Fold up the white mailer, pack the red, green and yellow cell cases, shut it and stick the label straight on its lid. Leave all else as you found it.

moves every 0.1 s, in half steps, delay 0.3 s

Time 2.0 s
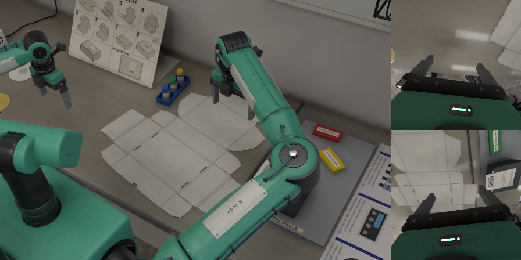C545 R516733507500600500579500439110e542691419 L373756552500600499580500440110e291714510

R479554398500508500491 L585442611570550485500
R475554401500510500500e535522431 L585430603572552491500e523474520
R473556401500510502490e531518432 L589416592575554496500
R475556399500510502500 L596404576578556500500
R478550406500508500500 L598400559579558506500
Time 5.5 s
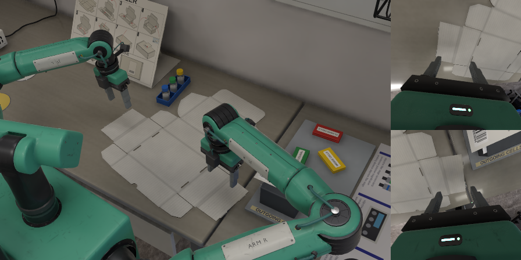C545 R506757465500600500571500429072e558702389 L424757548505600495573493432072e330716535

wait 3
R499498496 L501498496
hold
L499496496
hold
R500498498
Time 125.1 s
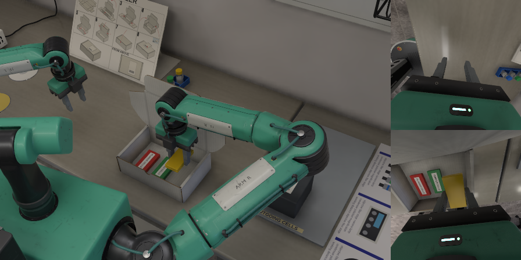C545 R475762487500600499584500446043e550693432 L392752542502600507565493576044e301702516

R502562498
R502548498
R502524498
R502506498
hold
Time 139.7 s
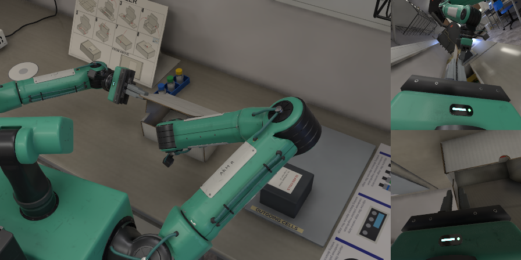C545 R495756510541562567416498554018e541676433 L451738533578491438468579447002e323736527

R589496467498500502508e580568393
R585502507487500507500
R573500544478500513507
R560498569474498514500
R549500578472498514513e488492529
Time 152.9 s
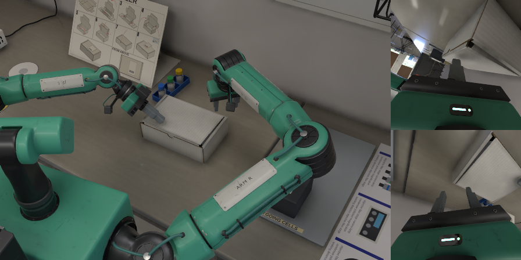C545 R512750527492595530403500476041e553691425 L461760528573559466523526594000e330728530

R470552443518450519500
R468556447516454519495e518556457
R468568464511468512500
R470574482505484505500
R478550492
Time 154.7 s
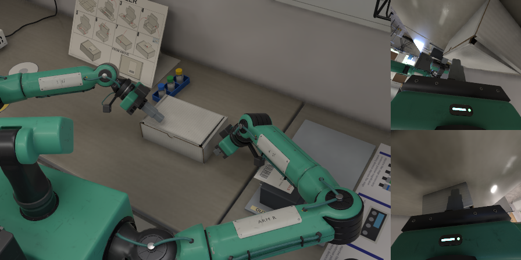C545 R503776505451582531437491423000e565716403 L461759528573560466522526594000e329728530

L423504553520516516500
L426510548520516518500e481474496
L440528545520516518500
L457548540520516518500
L475568528515514515500
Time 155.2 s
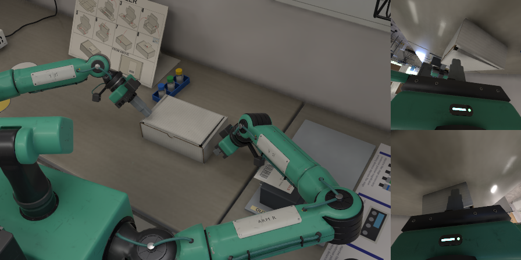C545 R503776505451582531437491423000e565716403 L448760537564570467529518594000e325725529

L490574512510510510500
R491500504 L505548497
R482498510500498500500 L518516488
R480498510 L520500488502500500500
R483498508 L514498489
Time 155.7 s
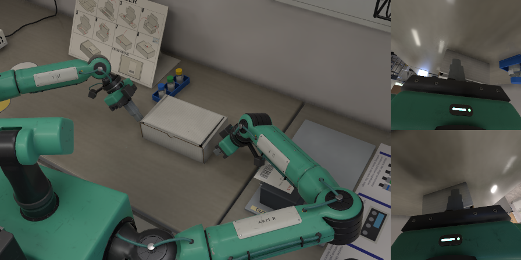C545 R503776505451582531437491423000e565716403 L441775544550581470539509592000e325725529

R491498504 L507496492
Re498496509
hold
hold
R494500501 L503500495
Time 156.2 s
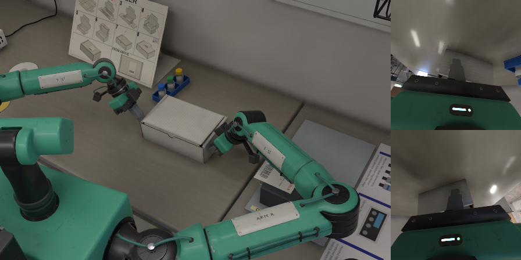C545 R500776508451582530437491423000e564716407 L444776542550582471539509592000e328726530

R492498502 L505498495
R492494502 L507494496
R493488504 L507488496
R495480507 L508480498
R498474511 L511474502
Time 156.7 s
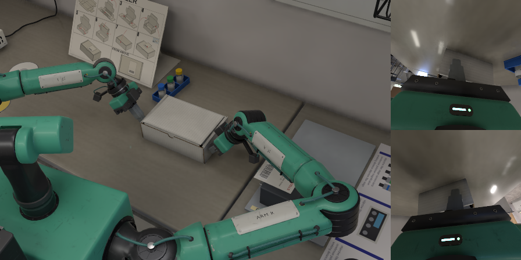C545 R500776508451582530437491423000e564715407 L444776542550582471538509592000e328725530

R499470513 L511472506
R501470516 L512470508
R501470516 L514468509
R502470518 L515468511
R504470520 L515472511
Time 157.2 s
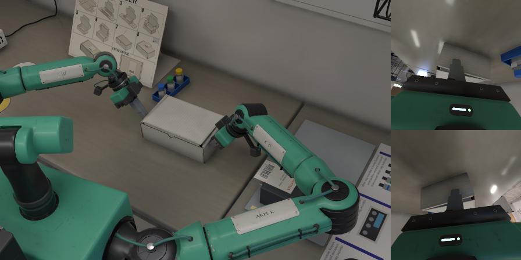C545 R501770510452582530437491423000e564714408 L446771545550582471538509592000e330723530

R510472518 L510474518
R510474518 L510474518
R510476518 L510474518
R510476518e492488520 L510476518
R510480516 L510480518
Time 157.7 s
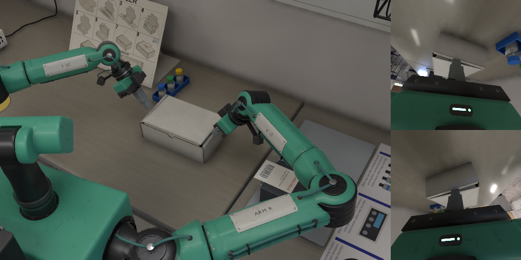C545 R503763515451582530437491423000e563712411 L449763549550581471539509592000e334721531

R510484516 L510484516
R509486514 L509486514
R506488511 L506490511
R504492507 L504492507
R503494504
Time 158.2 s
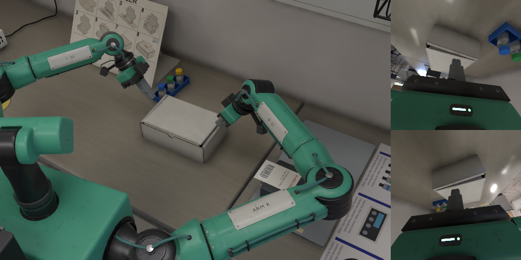C545 R506758520451582530437491422000e561710414 L452758554550581471539509592000e339719532

L500498500
R498498498
hold
hold
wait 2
R497496496
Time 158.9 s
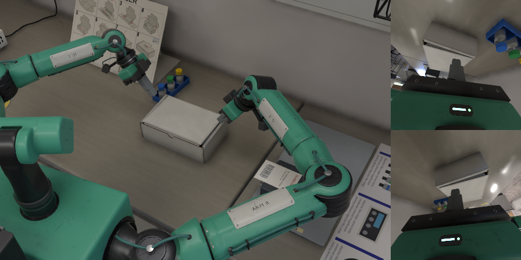C545 R507757522451582530437491423000e561709416 L453757556550581471539509592000e341719532

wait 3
R485498489494524509522 L494496483490476500522e481494498
R473498477490548519540 L491496465478450501540e451490492
R469494468488558523540e510488461 L487494456474442501540
R469494468488558523540 L487494456474442501540
R470496472487558523526 L489494459473442499527
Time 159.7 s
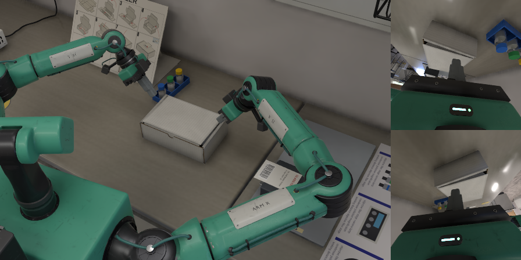C545 R506757521451581532433488427000e561709415 L453757555552581472532512594000e339718532

R470500472487558523528 L489500459473442499530
R468496472487558523500 L489498459473442499500
R470496472487558523524 L489496459474442501524
R472502475487558523500 L490500463474442501500
R473512479488556523500e495480505 L493512465474446501500
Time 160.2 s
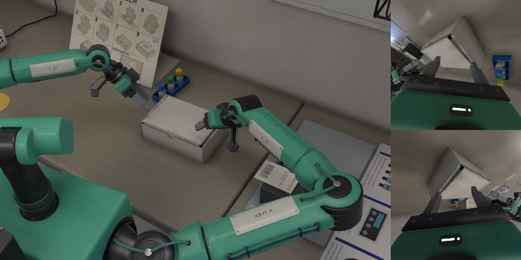C545 R498756513457576549410465474086e563704404 L450757544564576485480535592086e325713529

R470544482493536514500e496496519 L497544466484466499500
R468570486e498518529 L501570467494488499500
R473554498e496520531 L511556473
R475518505e494506530 L519518482
R479498506 L517498484500500500500
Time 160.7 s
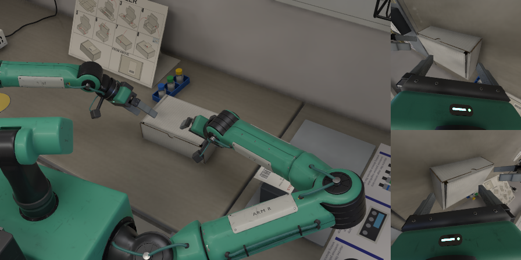C545 R490760507469574560417448520110e563699403 L448760534567574501443551564110e320707526

R485498505 L512496489
R489500506 L511498492
R487498507 L512498491
hold
hold
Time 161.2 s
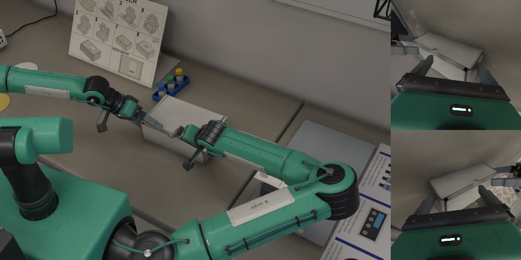C545 R484767508469574559417449521110e562702410 L452768530567574501442552563110e324709528

hold
R487492505499496506500 L510492490495504497500
R487488507498496509500 L512488491491504498500
R490482510494496511500 L516482497488502501500
R493478514491496514500 L516476501484502501500
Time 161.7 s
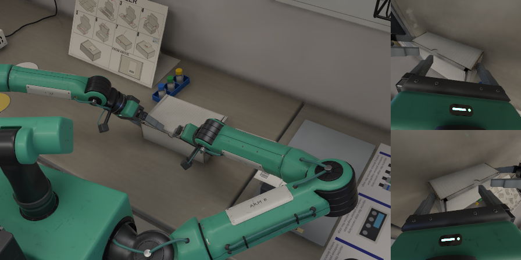C545 R484768509471576559416450523110e561701411 L452768530565576502440550562110e325708528

R495472517489496515500e491486514 L519472502482504504500
R496470519487496515500 L519470502480504504500
R493476514493496514500 L516476499485504499500
hold
hold
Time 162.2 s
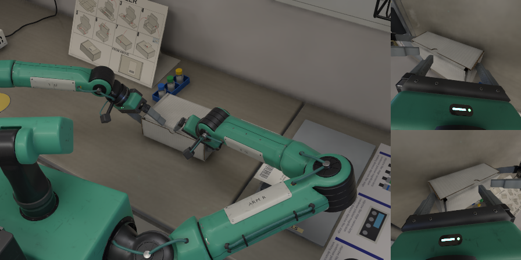C545 R485764511467580551419448529110e560698412 L454764532560580495436552557110e329707529

L510494490497502495500
hold
hold
R489490508500498508500 L513490493493502495500
R493482514494498511500 L516482499485502499500
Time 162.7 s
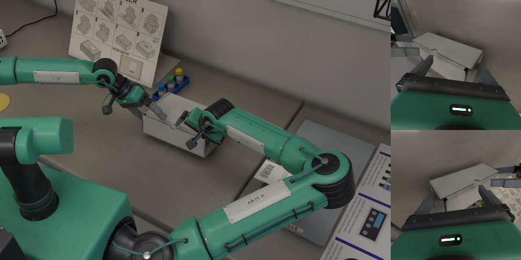C545 R486761512464581546421447531110e559697413 L454762533558581491435553555110e330706529

R496474521487498515500 L520474506480502504500
R499468525483498518500 L523468512475502507500
R502466528482498520500 L526466515473502508500
R502466530480498523500 L526468515473502508500
R502468530480498521500 L526468517473502506500
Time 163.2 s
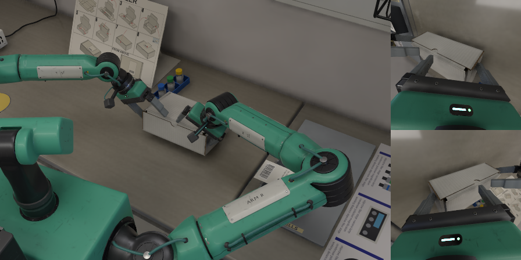C545 R487759514461583541423446536110e559697415 L455759535554583485432554550110e334706530

R502470530482498520500 L526470517473500506500
R502474530484498520500 L526474517473500506500
R502476530484498520500 L526476515475500505500
R502478530484500520500 L526480515477500505500
R500480529486500519500 L526482515477500507500
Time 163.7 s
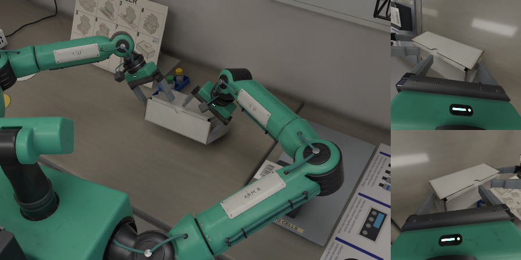C545 R491752521450584522431446548110e556699423 L460752542544583467425554538110e347706532

R499484527487500517500 L525484513478500505500
R499486523491500514500 L522486510482500502500
R494490518495500513500 L519488502485500499500
R491492514496502511500 L516492499489498496500
hold
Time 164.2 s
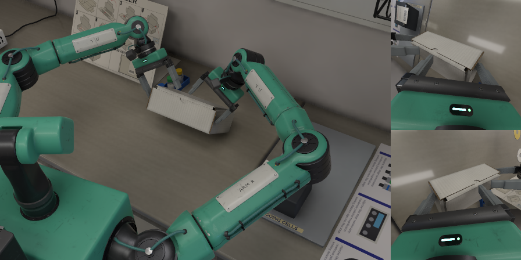C545 R495747527441580507437448557110e551701433 L464748548534580451419552528110e362707531

hold
R487496505506500507500 L510496490
hold
hold
R481498496509502504500 L506498482502500491500
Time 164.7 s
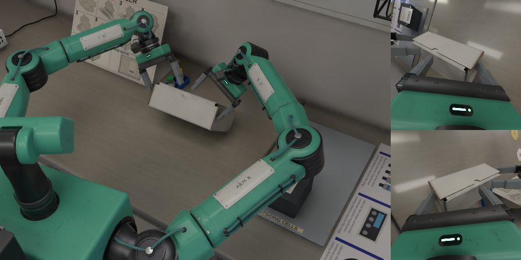C545 R497746530438579502438450561110e549701437 L465747551532578446418551525110e368707531

R477502488515502501500e512498481 L501502475508500488500
R471506480522500495500 L497506466513498483500
R468510474527500492500 L492510461518498480500e433496504
R465514471531500491500 L489514455522498479500
R467518468531500491500 L488516453524500477500
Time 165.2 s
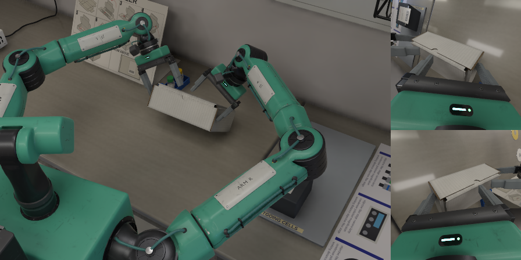C545 R496747528439579505438448559110e550701434 L464748549533580449419552528110e364707531

R467520468530500489500 L491518455526500476500
R467522470532500489500 L491522457526500476500
R468526472532498489500 L491526457524500477500
R470528474532498489500 L491526459524500477500
R471528478531498491500 L492526463522502477500
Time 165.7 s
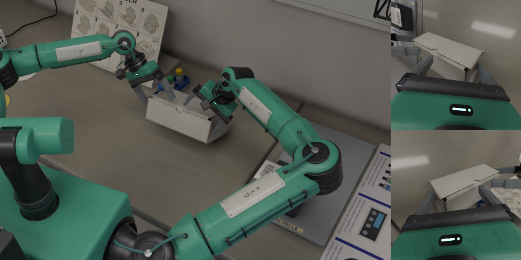C545 R491753520451584524430446546110e556698422 L459753541545584469426554540110e345705531

R471526480529498492500e505496485 L495526466520502479500
R474526483525498493500e502496491 L498526470518502480500
R476524485523496495500e501502496 L500524471516502480500
R479520488522496495500e504510497 L501522475513502483500
R480516492518496498500e502512502 L503514477511504485500
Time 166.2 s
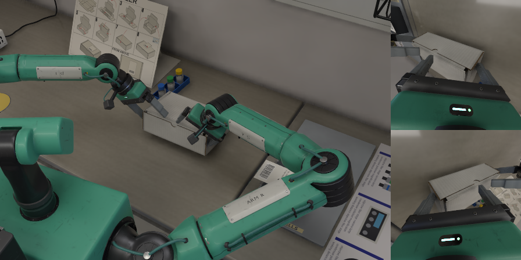C545 R486761513464581545421447532110e559696414 L455761534557581489434553554110e331705529

R481512496515496501500e503516504 L506512480508504488500
R485508497511496502500 L505508485504502489500
R498502492 L495502495
R512500489 L482494504499504494495
R521500504496500501500 L475468509
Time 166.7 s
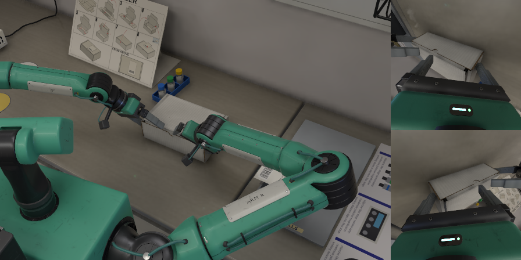C545 R484767509470577557417450524110e560696412 L453767530564577501439550562110e326706528

R521498522487504497500 L478440505500502498495e471478488
R520496535484506493500e480474541 L483426495
R517498533484506493500e478478543 L487424486500500500495
R510508518491504496500e484488532 L490426480
R503518504e494504518 L491432477
